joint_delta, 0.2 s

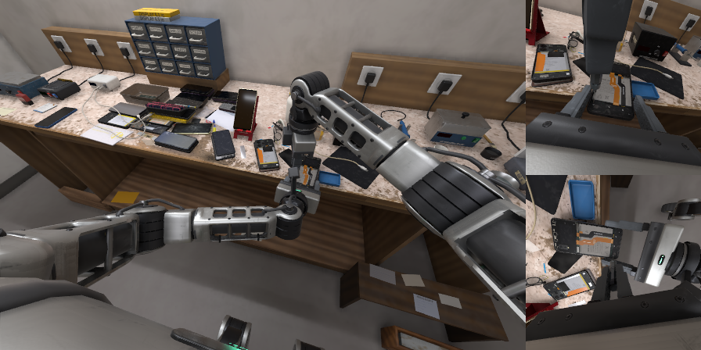R joints 68 -5 -62 55 -125 99 126, 516 36 115, -1 0 -100, -96 -27 0, 12. L joints 36 17 -77 90 -29 -64 -95, 525 6 38, 92 -9 -37, -10 -99 0, 74. Torso joints 417. Camera 116 21 508, 64 18 -75, 27 -96 0

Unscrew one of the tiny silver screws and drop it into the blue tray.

R516513460507539480219489 L500500500501497498499490
